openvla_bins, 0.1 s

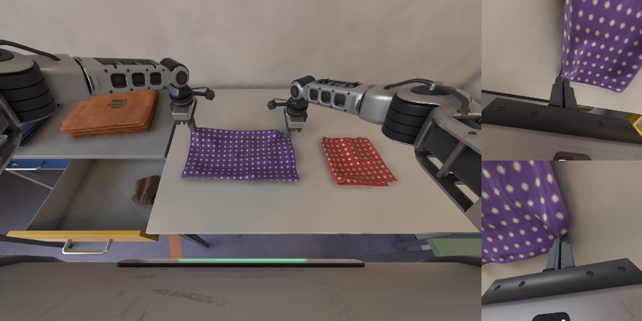R 189 -106 678, 0 54 84, 1 -84 54, 2. L -178 -120 617, 0 53 84, -3 84 -53, 2. Base. Head 0 57. Camera 1327, 0 -54 -84

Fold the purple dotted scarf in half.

128 128 125 128 128 128 0 128 128 128 128 128 128 7 128 128 128 128 128
